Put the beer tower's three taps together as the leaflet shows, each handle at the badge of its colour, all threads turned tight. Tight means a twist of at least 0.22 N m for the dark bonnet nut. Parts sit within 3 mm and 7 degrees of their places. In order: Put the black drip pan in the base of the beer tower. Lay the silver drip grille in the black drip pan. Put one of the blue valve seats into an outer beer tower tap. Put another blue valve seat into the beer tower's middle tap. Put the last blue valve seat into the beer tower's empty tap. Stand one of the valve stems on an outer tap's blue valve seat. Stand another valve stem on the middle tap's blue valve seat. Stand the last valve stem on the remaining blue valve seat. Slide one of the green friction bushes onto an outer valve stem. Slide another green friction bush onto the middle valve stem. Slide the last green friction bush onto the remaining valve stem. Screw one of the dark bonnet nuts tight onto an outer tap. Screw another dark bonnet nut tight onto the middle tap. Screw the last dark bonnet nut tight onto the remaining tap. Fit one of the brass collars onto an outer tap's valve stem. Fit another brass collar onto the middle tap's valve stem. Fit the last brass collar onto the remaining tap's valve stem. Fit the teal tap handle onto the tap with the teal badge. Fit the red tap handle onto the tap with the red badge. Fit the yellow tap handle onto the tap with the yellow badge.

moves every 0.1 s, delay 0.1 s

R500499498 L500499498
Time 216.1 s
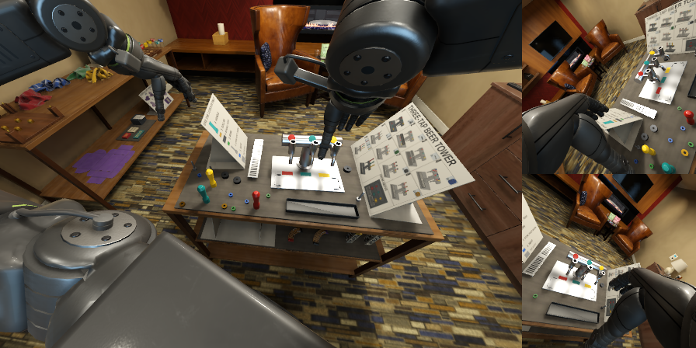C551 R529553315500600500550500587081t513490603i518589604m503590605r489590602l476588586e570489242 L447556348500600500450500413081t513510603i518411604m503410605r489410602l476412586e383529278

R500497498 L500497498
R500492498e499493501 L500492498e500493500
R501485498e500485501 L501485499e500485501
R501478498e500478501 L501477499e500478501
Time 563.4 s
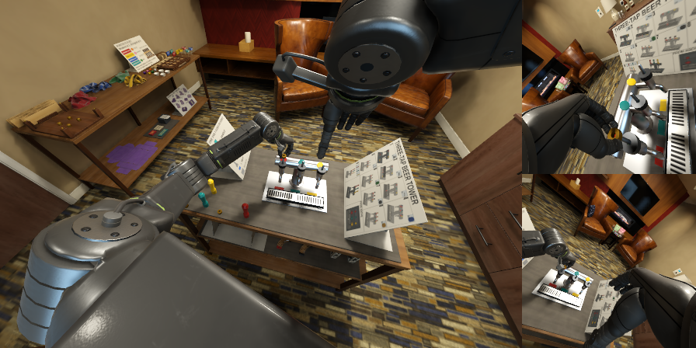C551 R528553315500600500550500587081t513490603i518589604m503590605r489590602l476588586e569488242 L522629382500600500420500440015t512478605i520451606m505450606r492464547l482465543e444596324

L500505499
L500506498
L501506498
L501506498
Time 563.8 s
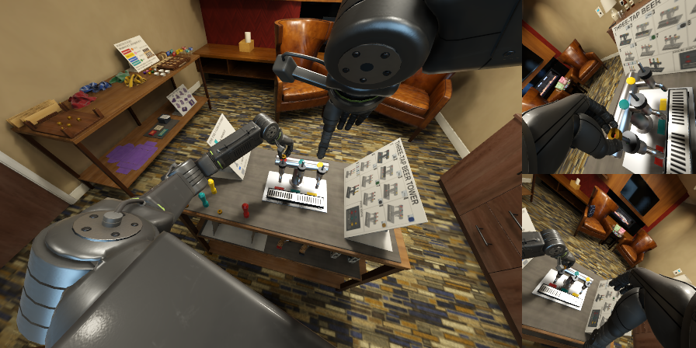C551 R529553315500600500550500587081t513490603i518589604m503590605r489590602l476588586e569488242 L522631383500600500420500440015t512478605i520451606m505450606r492464547l482465543e445597323

L500506499m500506498
L500506498
L500506498
L500506498
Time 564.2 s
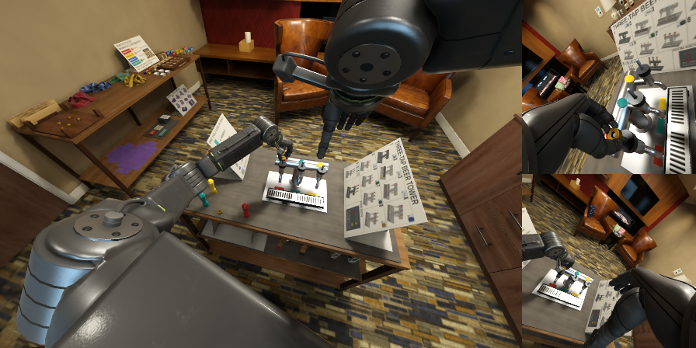C551 R528553315500600500550500587081t513490603i518589604m503590605r489590602l476588586e569488242 L522633383500600500420500440015t512478605i520451606m505450606r492464547l482465543e445598323

L500505499
L501505499
L501506498
L500506498
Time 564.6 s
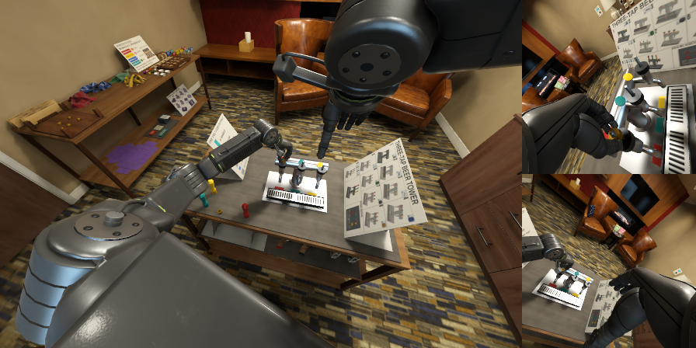C551 R529553315500600500550500587081t513490603i518589604m503590605r489590602l476588586e569488242 L522635383500600500420500440015t512478605i520451606m505450606r492464547l482465543e445599322

L500506498
L500505498
L500504498
hold
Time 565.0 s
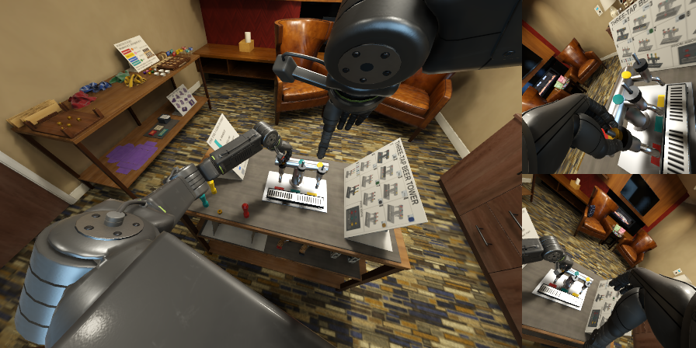C551 R529553315500600500550500587081t513490603i518589604m503590605r489590602l476588586e569488242 L522638383500600500420500440015t512478605i520451606m505450606r492464547l482465543e445599322

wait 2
Lt501492498i499505498m500504498
Lt500497499i500502499m500502499
Lt500501500i500499500m500499500
Lt500501500i500499500m500499500
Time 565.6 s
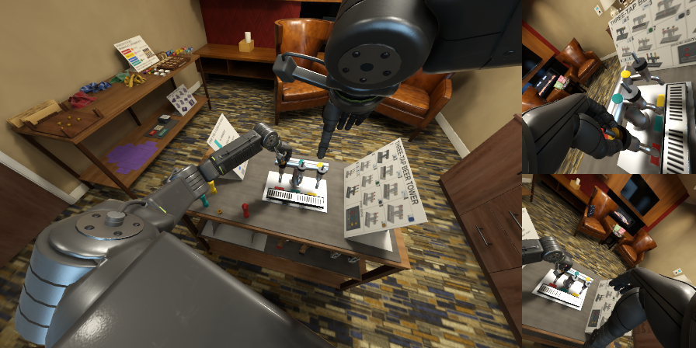C551 R528553315500600500550500587081t513490603i518589604m503590605r489590602l476588586e569488242 L522638383500600500420500440016t512479605i520451605m505450606r492464547l482465543e445599322

Lt500502500i500498500m500498500
Lt500502500i500497500m500497500
Lt500504500i500493500m500493500r500501501l500500501
Lt500508500i500488500m500488500r500500503l501502502
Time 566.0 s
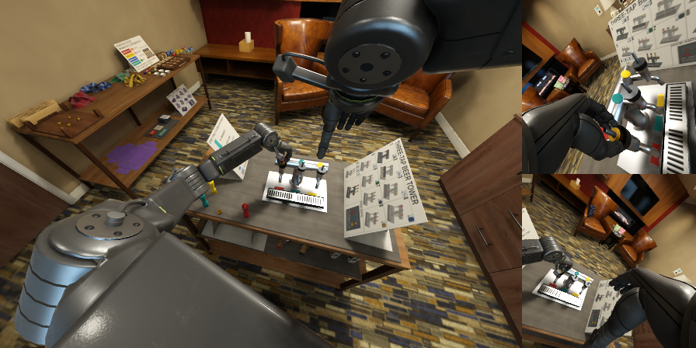C551 R529553315500600500550500587081t513490603i518589604m503590605r489590602l476588586e569488242 L522638383500600500420500440021t512481605i520448606m505447606r492464547l482465543e445599322

Li500488500m500488500r500502505l500501504
Lt500503499m500493499r500501503l500501503
Lm500497499r500502503
Lr500501503l500500501
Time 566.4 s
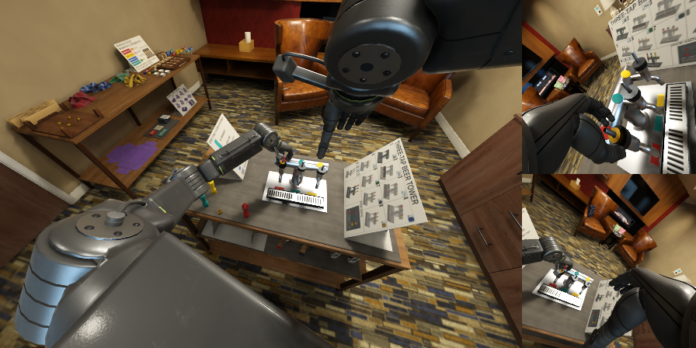C551 R529553315500600500550500587081t513490603i518589604m503590605r489590602l476588586e569488242 L522638383500600500420500440040t512488605i520435606m505435605r492466552l482467547e445599322

L501497499l500500501
L501487499l500500501
L500475498r500500501l501500503
L495468497500499500500
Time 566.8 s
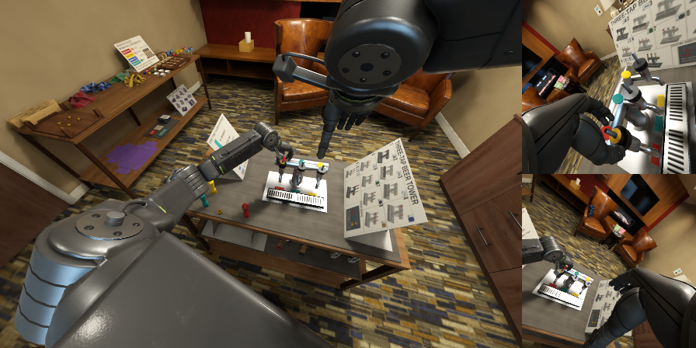C551 R529553315500600500550500587081t513490603i518589604m503590605r489590602l476588586e569488242 L522636383500600500420500440040t512487604i520434606m505434605r492467554l482467548e445598322

L486469495500496500500
L467479492500491500500
L449491488500487500500
L436501485500482500500
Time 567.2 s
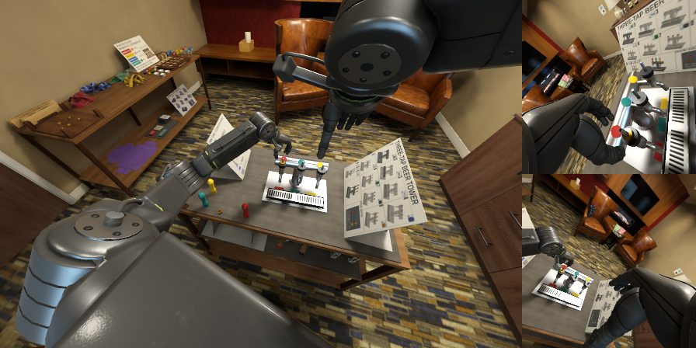C551 R528553315500600500550501587081t513490603i518589604m503590605r489590602l476588586e569488242 L514627381500600501425501434040t512487604i520434606m505434605r492467555l482467550e434597321

L430508484499479501500
L429512483499477501500
L429514484499475501500
L430515484500474501500
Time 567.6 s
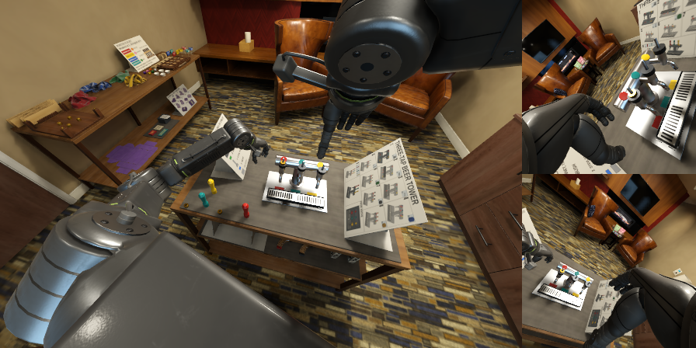C551 R529553315500600500550500587081t513490603i518589604m503590605r489590602l476588586e570488242 L490630376500600500444500417040t512487604i520434606m505434605r492467555l482467550e414595312

L431516484500473500500
L431518483500472500500
L431520483499471501500
L431522484499470501500
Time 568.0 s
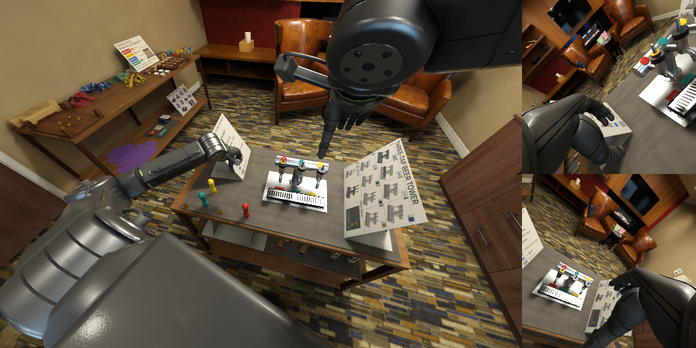C551 R529553315500600500550501587081t513490603i518589604m503590605r489590602l476588586e570488242 L465636371501600501475501403040t512487604i520434606m505434605r492467555l482467550e397587300

L432523484500470501500
L433525484500471501500
L433527484500472501500
L434531485500472502500
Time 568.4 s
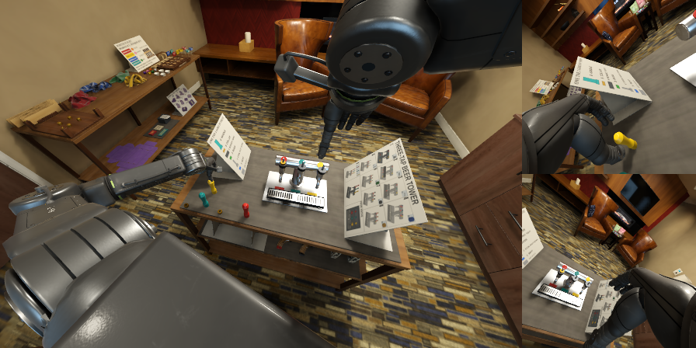C551 R529553315500600500550500587081t513490603i518589604m503590605r489590602l476588586e570489242 L441644366501600500511500401040t512487604i520434606m505434605r492467555l482467550e389583290

L435534484500473502500
L438539485500475501500e500517472
L442543485500477501500e504519477
L451550488500479501500e510525484
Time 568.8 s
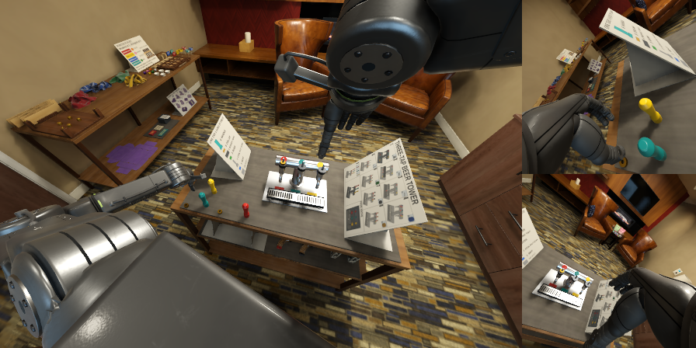C551 R529553315500600500550500587081t513490603i518589604m503590605r489590602l476588586e570488242 L418657362501600500542500409040t512487604i520434606m505434605r492467555l482467550e388589279

L462554490500482501500e516531490
L477549493500488501500e519530496
L490539495500493501500e517525499
L498523497e512515500
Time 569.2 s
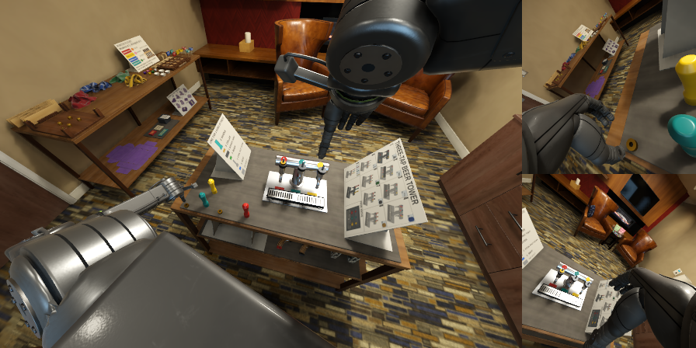C551 R529553315500600500550500587081t513490603i518589604m503590605r489590602l476588586e570489242 L406675359501600500559499419040t512487604i520434606m505434605r492467555l482467550e394599277

hold
L500502498
hold
hold
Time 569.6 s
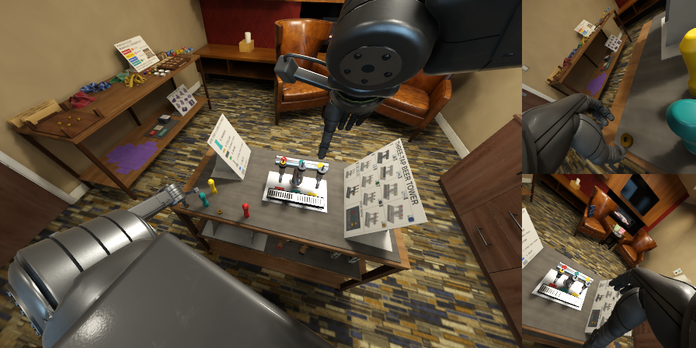C551 R529553315500600500550500587081t513490603i518589604m503590605r489590602l476588586e570489242 L405680359500600500560500420040t512487604i520434606m505434605r492467555l482467550e395601277

hold
hold
L500507499
L500515498
L501520498501500500500
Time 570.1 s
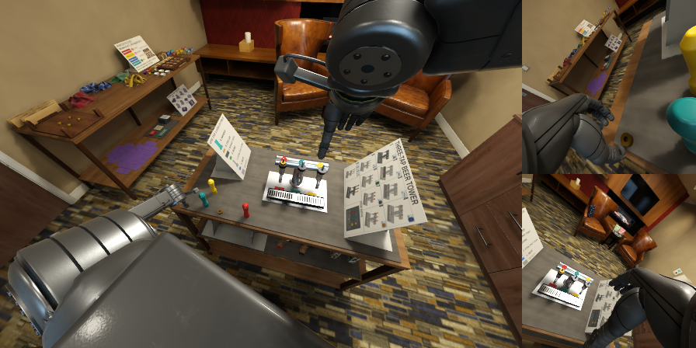C551 R529553315500600500550500587081t513490603i518589604m503590605r489590602l476588586e570489242 L405681359500600500560500420040t512487604i520434606m505434605r492467555l482467550e396602277

L501519498
L501516499
L500513498
L500507499
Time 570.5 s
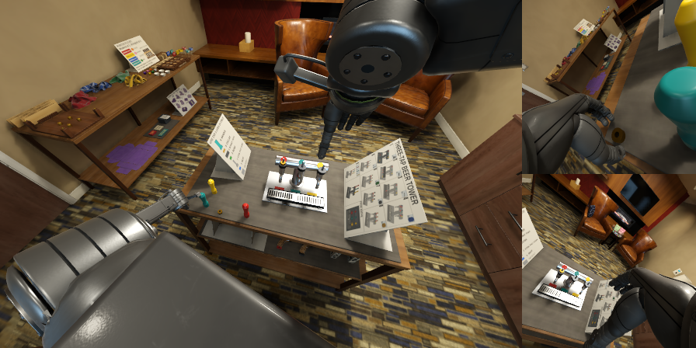C551 R529553315500600500550500587081t513490603i518589604m503590605r489590602l476588586e570489242 L406688359500600500560500420040t512487604i520434606m505434605r492467555l482467550e400606277

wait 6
L500499499
hold
hold
L500499499t500495500i500506500m500505500
hold
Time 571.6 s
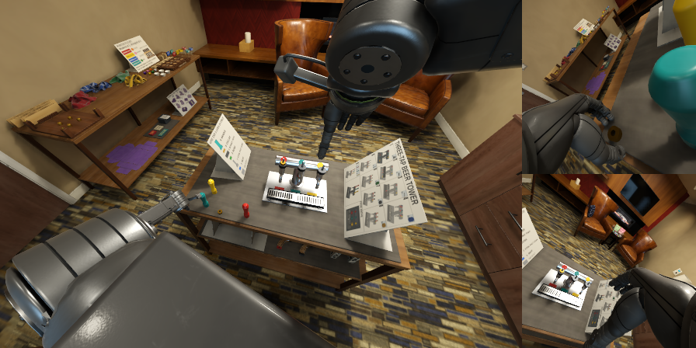C551 R529553315500600500550500587081t513490603i518589604m503590605r489590602l476588586e570489242 L405690359500600500560500420040t512487604i520435606m505434605r492467555l482467550e401607277

Li500506500m500505500
Lt500496500i500506500m500505500
Li500506500m500505500
Lt500497500i500506500m500505500
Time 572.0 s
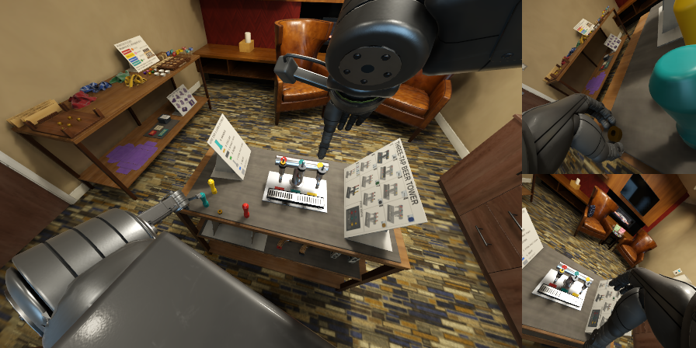C551 R529553315500600500550500587081t513490603i518589604m503590605r489590602l476588586e570489242 L405690359500600500560500420027t512481604i520443606m505441605r492467555l482467550e401607277

Lt500497500i500506500m500505500
Lt500496500i500506500m500505500
Lt500496500i500507499m500505500
Lt500501500i500502499m500505500
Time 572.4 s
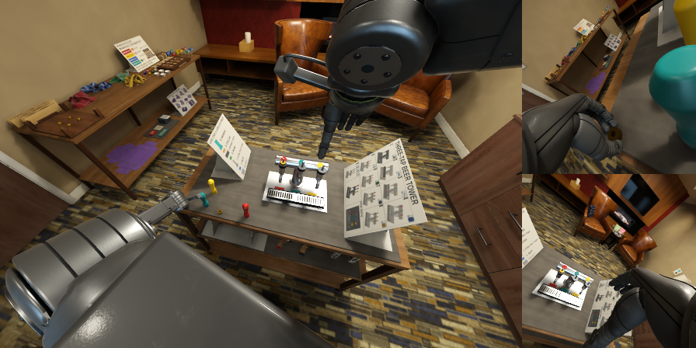C551 R529553315500600500550500587081t513490603i518589604m503590605r489590602l476588586e570489242 L405690359500600500560500420018t512479604i520449606m505448605r492467555l482467550e401607277

Lm500503500
Lt501493499i499504499m500501499
Lt501488498i499505499m500501499r500500498l500500498
Lt501490498i499504499
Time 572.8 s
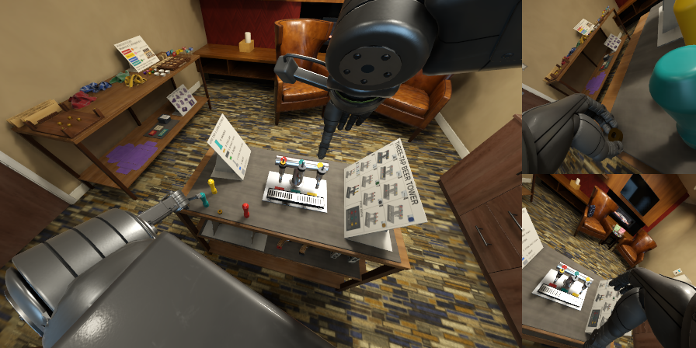C551 R529553315500600500550500587081t513490603i518589604m503590605r489590602l476588586e570489242 L405690359500600500560500420016t512479605i521451605m505450605r492467555l482467550e401607277

L501492499500501501500i499505499m500503499r500500497l500500498
L501481499500502501500t501493499l500500498
L504465500500505500500r500500498l500500498e479477499
L509449501500509500500e472466501
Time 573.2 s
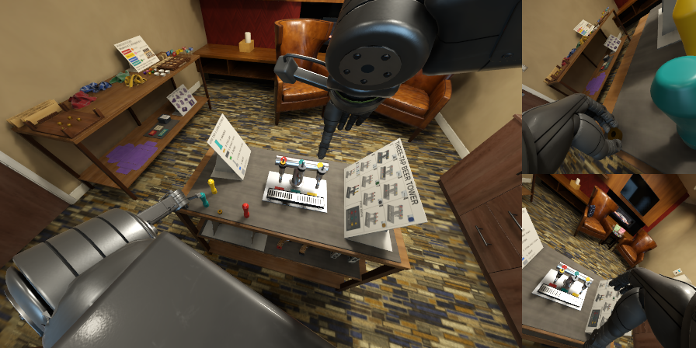C551 R529553315500600500550500587081t513490603i518589604m503590605r489590602l476588586e570489242 L405686358499600500559501419016t512478605i521451606m506449605r492467552l482467547e397603276

L520440502500514500500t502491498r500499498l500500498e471460504
L531438503500517500500t502490497i498506498m499504498e475460508
L541442504499519500500t502489497r499499498l500499498e482463514
L548446505499521500500r499499498e488467519
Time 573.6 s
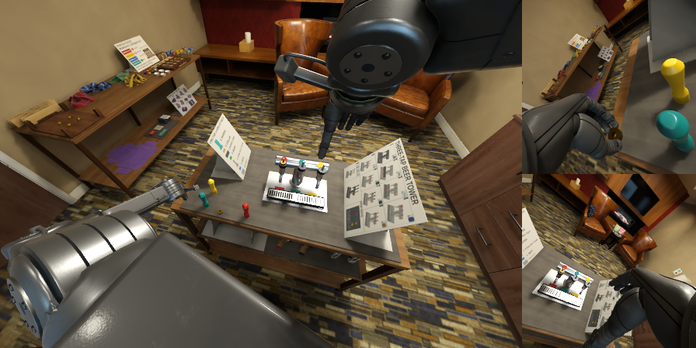C551 R529553315500600500550500587081t513490603i518589604m503590605r489590602l476588586e570489242 L413665360499600501545501411015t512478604i520451606m505449605r492466550l482467545e388589279

L553451506499523499500t502490498e493471523
L557455507500524499500r500499498l500499499e498473528
L560458507500525499500
L562461507500525500500
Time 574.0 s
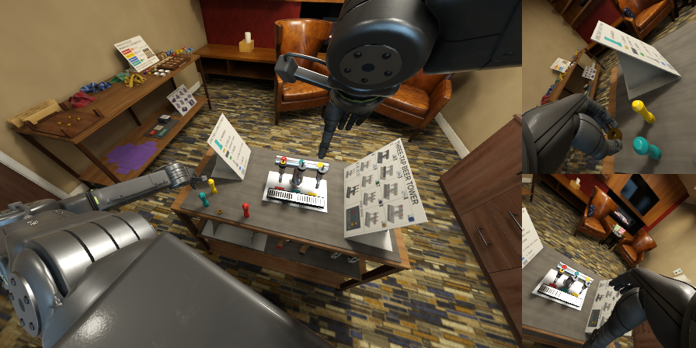C551 R529553315500600500550500587081t513490603i518589604m503590605r489590602l476588586e570488242 L432648362499600501518501402015t512478605i520451606m505450605r491465548l482465544e387579288

L563464508499526500500
L564466508499527500500
L565469509500527499500
L566471508500527499500
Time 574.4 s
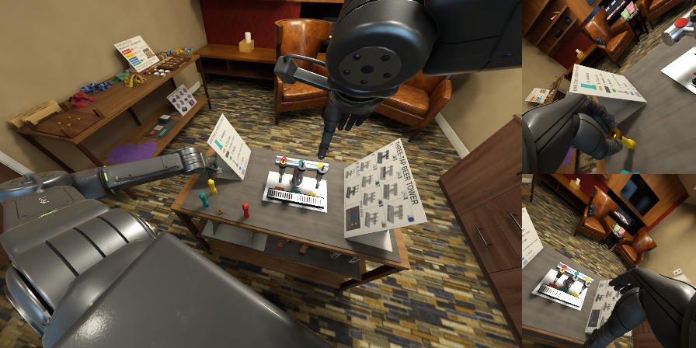C551 R529553315500600500550500587081t513490603i518589604m503590605r489590602l476588586e570489242 L455636365499600500486500401015t512478605i520451606m505450605r492465547l482465543e392578300

L568473509500527499500t500490498m500503499r500499500
L569475509500528499500
L571477509500528499500
L571479508500527499500
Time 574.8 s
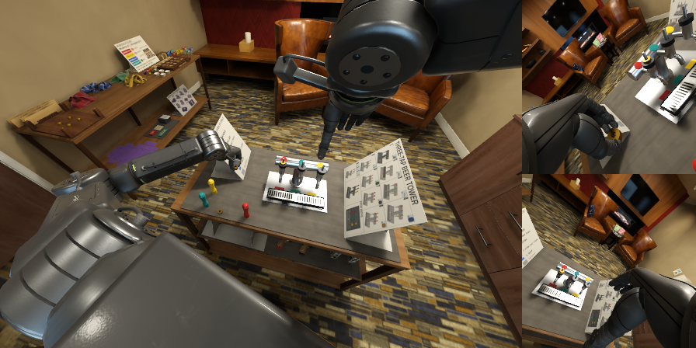C551 R529553315500600500550500587081t513490603i518589604m503590605r489590602l476588586e570488242 L478627369499600500454499411015t511478605i520451606m505449605r492464547l482465543e406589310

L572480508500526499500
L572482508501525499500e555504533
L572485508501524499500e557498532
L571488509501523499500
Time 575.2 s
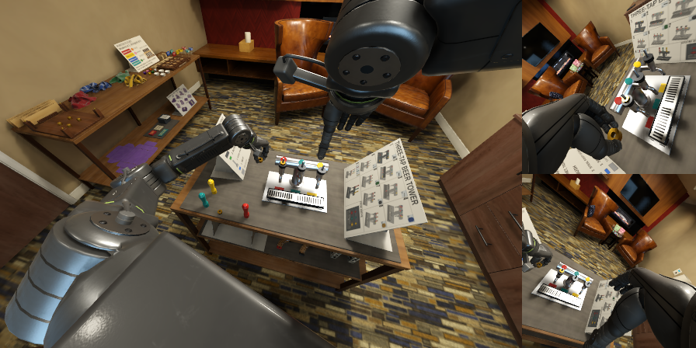C551 R529553315500600500550500587081t513490603i518589604m503590605r489590602l476588586e569488242 L503621372499600499429499430015t511478605i520451606m505449605r492464547l482465543e426592321

L572492509501522499500
L572496508501521499500
L567504507501518499500
L557512505501515499500
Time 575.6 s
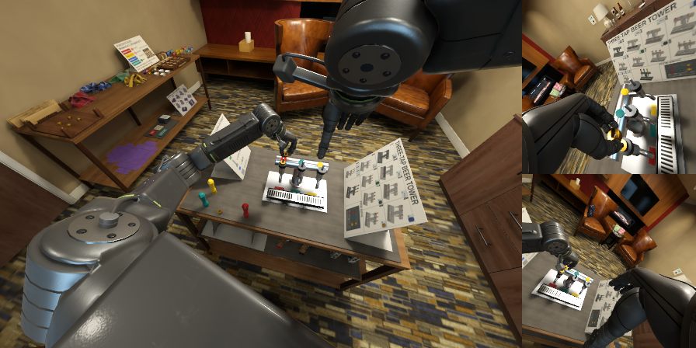C551 R529553315500600500550500587081t513490603i518589604m503590605r489590602l476588586e569488242 L529619375499600499413499451015t511478605i520451606m505449605r492464547l482465543e449591328

L540520503501510500500
L522525501501506500500
L508522500
L502514499501501499500
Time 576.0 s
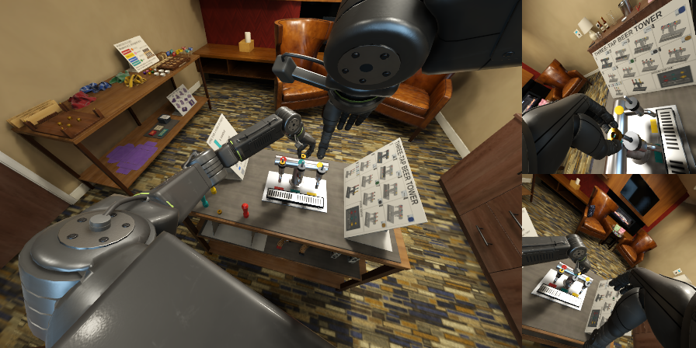C551 R528553315500600500550500587081t513490603i518589604m503590605r489590602l476588586e569488242 L541627377499600499407498462015t511478605i520451606m505449605r492464547l482465543e460592327

hold
hold
hold
hold
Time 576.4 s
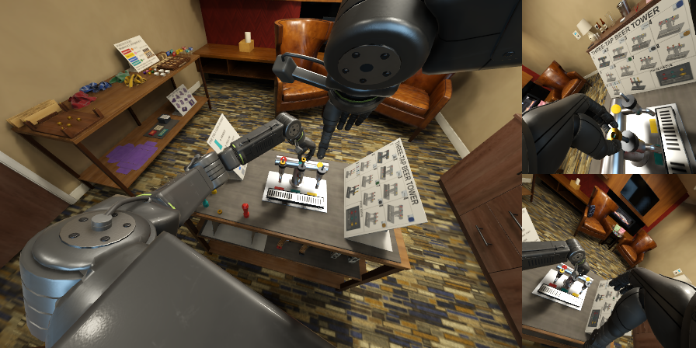C551 R528553315500600500550500587081t513490603i518589604m503590605r489590602l476588586e569488242 L542629377500600500407499463015t511478605i520451606m505449605r492464547l482465543e460592327

L501499499t503490498l500500499
L502500499501500499500
L502502499
L501504499
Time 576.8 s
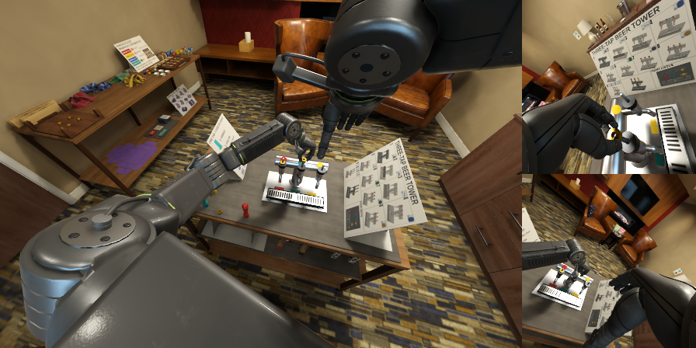C551 R528553315500600500550500587081t513490603i518589604m503590605r489590602l476588586e569488242 L543630377500600500407500463015t512478605i520451606m505449605r492464547l481465542e460592326

L500505499
L500506498
L500506498
L500506498
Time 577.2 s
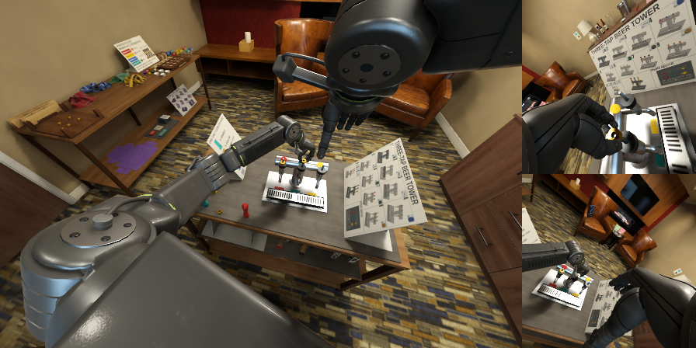C551 R528553315500600500550500587081t513490603i518589604m503590605r489590602l476588586e569488242 L543632378500600501407500463015t512478605i520451606m505449605r492464547l481465542e461593326

L500506498t501490498
L500506498
L500506499
L500505499
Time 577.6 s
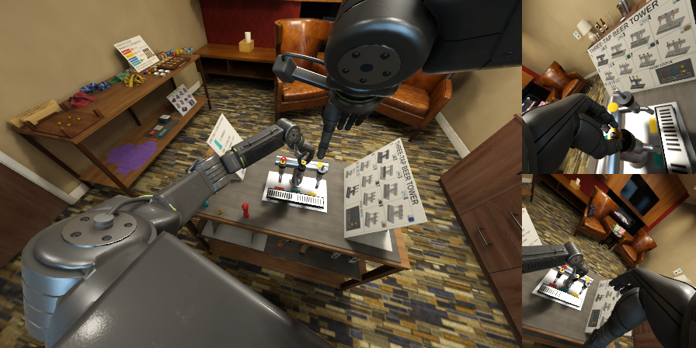C551 R528553315500600500550500587081t513490603i518589604m503590605r489590602l476588586e569488242 L543635378500600500407501463015t512478605i520451606m505449605r492464547l481465542e461594325

L500505499
L500505498
L500506498
L500506498
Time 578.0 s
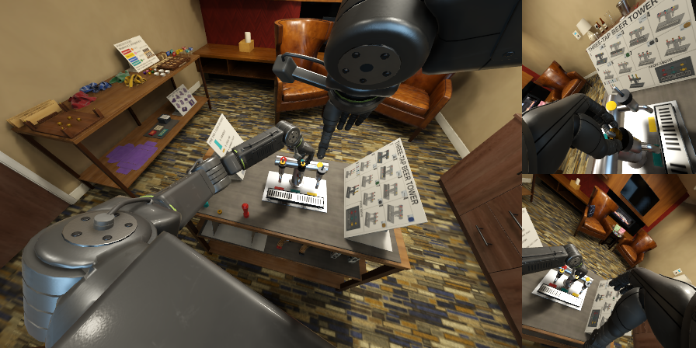C551 R528553315500600500550500587081t513490603i518589604m503590605r489590602l476588586e569488242 L543637378500600501407501463015t512478605i520451606m505449605r492464547l481465542e461595325

hold
hold
hold
hold
Lt500495499i500503499m500501500
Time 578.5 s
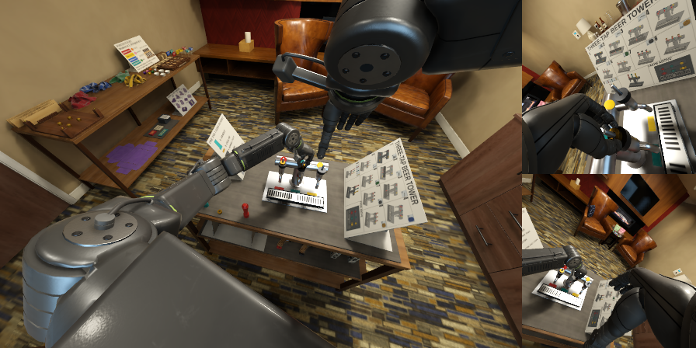C551 R528553315500600500550500587081t513490603i518589604m503590605r489590602l476588586e569488242 L543638378500600501407501463015t512478605i520451606m505449605r492464547l481465542e461595325

Lt501500500i500500501m500501500
Lt500501500i500499500m500499500
Lt500502500i499498500m500498500
Lt500502500i500498499m500497500
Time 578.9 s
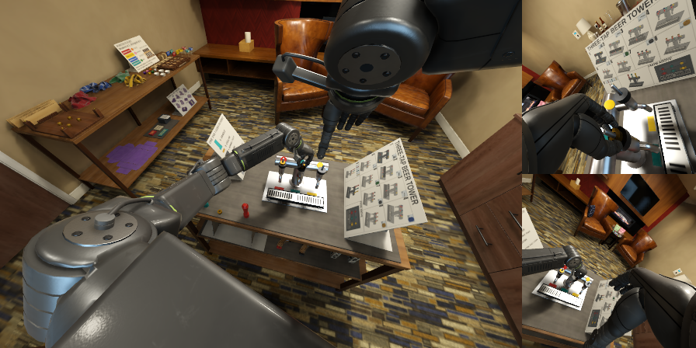C551 R528553315500600500550500587081t513490603i518589604m503590605r489590602l476588586e569488242 L543638378500600501407501463019t511480605i520449606m505448606r492464547l481465542e461595325

Lt500502500i500497500m500497500
Lt501507499i500489499m500492499r500502502l500501503
Lt501509499i500486499m500488499r500501502
Lt501506500m500490500r500502505l501502505
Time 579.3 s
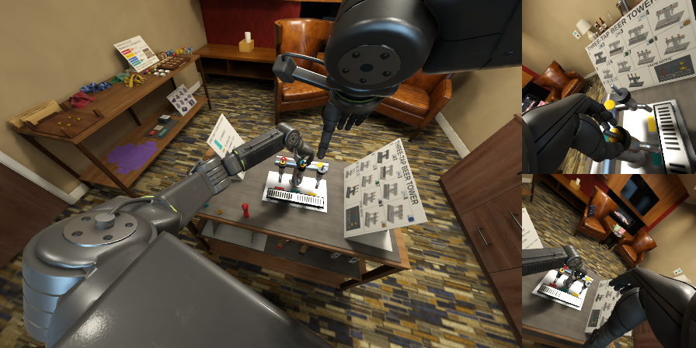C551 R528553315500600500550500587081t513490603i518589604m503590605r489590602l476588586e569488242 L543638378500600501407501463034t512486604i520440606m505440605r492465549l481466545e461595325

Lt500501500i500495500r500500504l501501502
Lt500499500r500501503l500500501
Lr500500502l500500501
L500492499
L500481499r500500502
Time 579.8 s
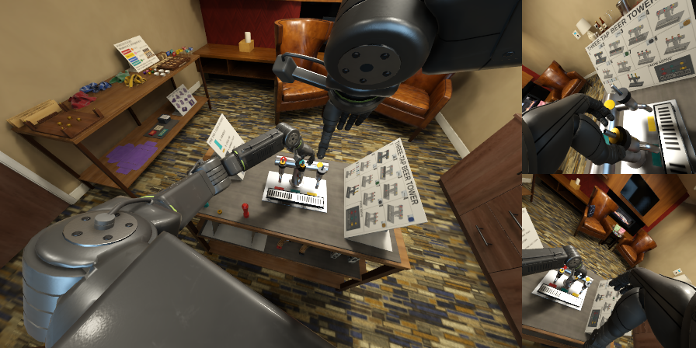C551 R528553315500600500550500587081t513490603i518589604m503590605r489590602l476588586e569488242 L543638377500600501407501463040t512487604i520434606m505434605r492466553l482467547e461595325

L497471498l500500501
L493467496500499500500l500500501
L481473492500496500500r500500501l500500501
L463485487500492501500l501500501
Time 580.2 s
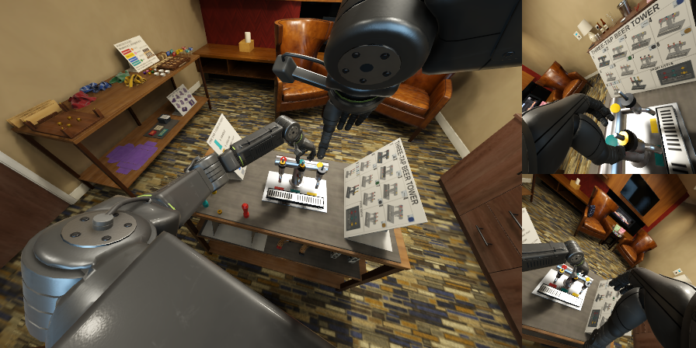C551 R528553315500600500550500587081t513490603i518589604m503590605r489590602l476588586e569488242 L541629377500600501408501462040t512487604i520434606m505434605r492466555l482467549e457593326

L447498483499488500500
L437507480499486500500
L433513479499484500500l500500501
L433516478499482501500
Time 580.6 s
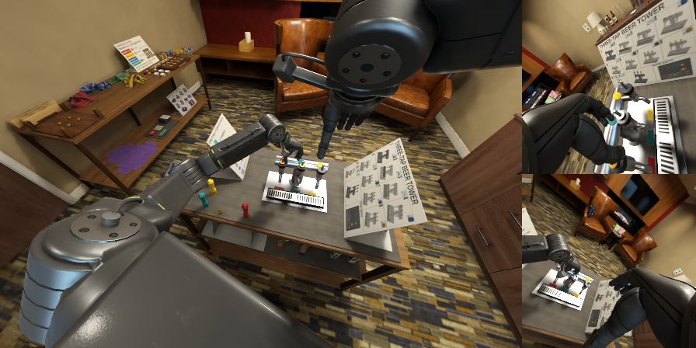C551 R528553315500600500550500587081t513490603i518589604m503590605r489590602l476588586e569488242 L522628372501600501414501448040t512487604i520434606m505434605r492466556l482467549e435597322

L434518478499480501500
L435520479499479501500
L436523479499479501500e443486471
L436525479500479500500
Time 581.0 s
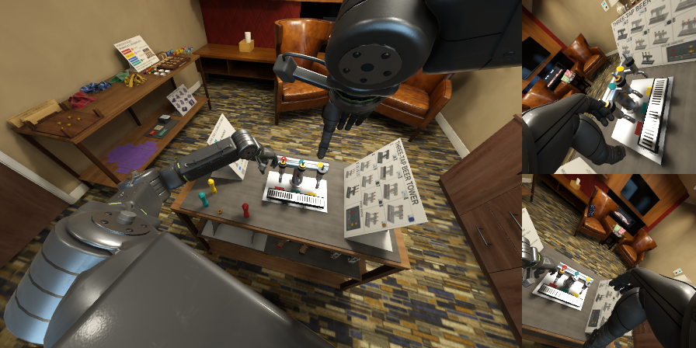C551 R529553315500600500550500587081t513490603i518589604m503590605r489590602l476588586e570488242 L499635365500600501430501429040t512487604i520434606m505434605r492466556l482467550e413595312

L437527479500478500500
L438529479499478500500
L439531480499479501500
L441535481499480501500
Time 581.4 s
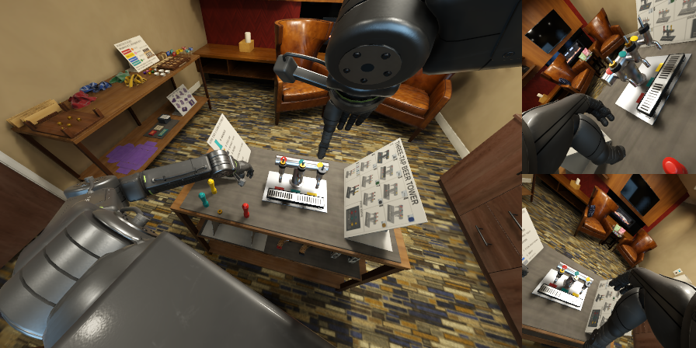C551 R529553315500600500550500587081t513490603i518589604m503590605r489590602l476588586e570488242 L476645358501600500452501413040t512487604i520434606m505434605r492466556l482467550e397586301

L444539482500481501500
L447544482500482501500
L454549484500483501500
L464554487500485501500
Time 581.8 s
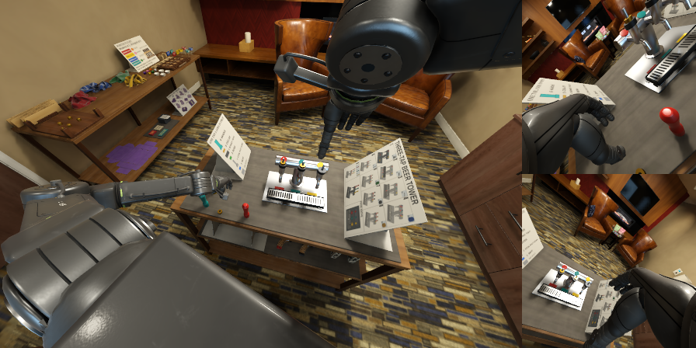C551 R529553315500600500550500587081t513490603i518589604m503590605r489590602l476588586e570489242 L456659352500600500473500404040t512487604i520434606m505434605r492466556l482467550e391584293

L476552491500489501500
L488544494500493501500
L496530497
L500515498
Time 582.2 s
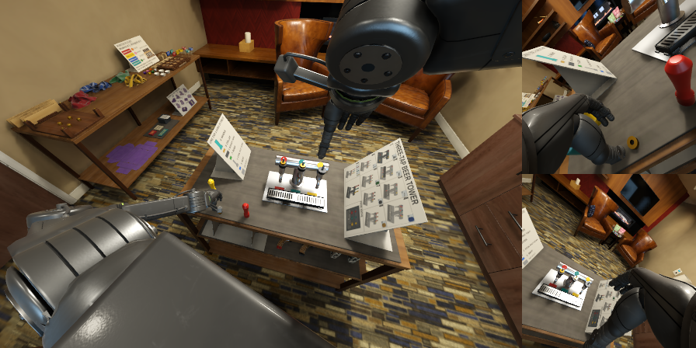C551 R529553315500600500550500587081t513490603i518589604m503590605r489590602l476588586e570489242 L448677350500600500486500401040t512487604i520434606m505434605r492466556l482467550e394595286

hold
hold
hold
L501508499
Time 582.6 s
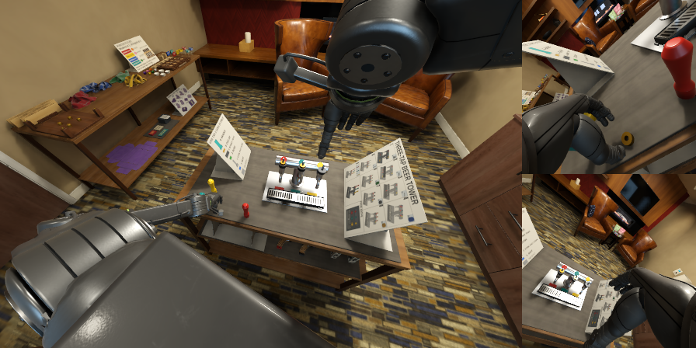C551 R529553315500600500550500587081t513490603i518589604m503590605r489590602l476588586e570489242 L448679350500600500486500401040t512487604i520434606m505434605r492466556l482467550e394596285

L501516499
L502520499
L501519498
L501517498
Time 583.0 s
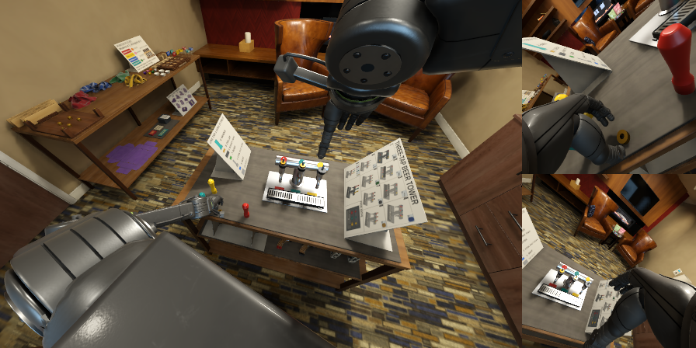C551 R529553315500600500550500587081t513490603i518589604m503590605r489590602l476588586e570489242 L448685350500600500486500401040t512487604i520434606m505434605r492466556l482467550e398601284

L500513498
L501508499
hold
L500500499
